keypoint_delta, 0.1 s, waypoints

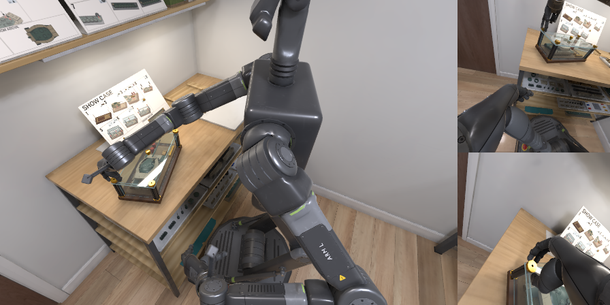R -430 678 544, -4 100 5, -80 -7 59, 21, tips 3 32 122, 26 65 125, 6 71 126, -10 43 56, -22 38 54. L -67 750 305, 31 66 69, 95 -21 -23, 96, tips 15 12 123, 21 -106 124, 4 -106 125, -13 -107 122, -28 -104 102. Base. Camera 804, 0 70 71, 100 -1 0

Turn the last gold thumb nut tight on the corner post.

R501500500514501491487499509t511489503i498509500m500503500r500498507l500501504 L500499500500502500500501500 B500500500
